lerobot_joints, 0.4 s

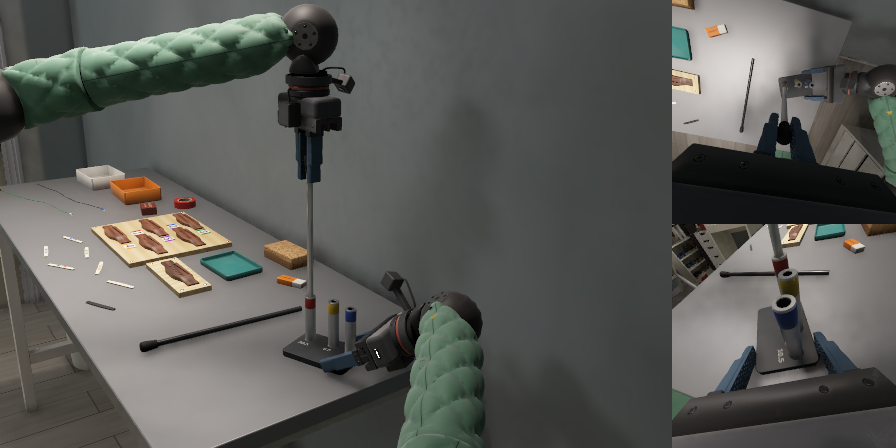R joints 74 8 -76 54 -52 71 -80, 921 202 17, -33 80 -50, 93 38 0, 80. L joints 106 40 -91 78 100 -102 39, 907 282 302, 0 0 -100, 0 -100 0, 17. Torso joints 540. Camera 369 -558 545, 55 78 -31, 82 -57 1
{"right_j1.pos": 73.9, "right_j2.pos": 8.4, "right_j3.pos": -75.8, "right_j4.pos": 53.9, "right_j5.pos": -52.0, "right_j6.pos": 71.3, "right_j7.pos": -79.7, "right_grip.pos": 72, "left_j1.pos": 106.2, "left_j2.pos": 39.7, "left_j3.pos": -90.7, "left_j4.pos": 78.2, "left_j5.pos": 99.8, "left_j6.pos": -101.6, "left_j7.pos": 39.5, "left_grip.pos": 15, "t1.pos": 540.1}

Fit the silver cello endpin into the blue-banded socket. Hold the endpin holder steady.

{"right_j1.pos": 73.9, "right_j2.pos": 8.3, "right_j3.pos": -75.8, "right_j4.pos": 53.7, "right_j5.pos": -51.9, "right_j6.pos": 71.4, "right_j7.pos": -79.7, "right_grip.pos": 63, "left_j1.pos": 110.2, "left_j2.pos": 37.6, "left_j3.pos": -90.0, "left_j4.pos": 74.1, "left_j5.pos": 101.6, "left_j6.pos": -105.8, "left_j7.pos": 38.1, "left_grip.pos": 0, "t1.pos": 539.9}
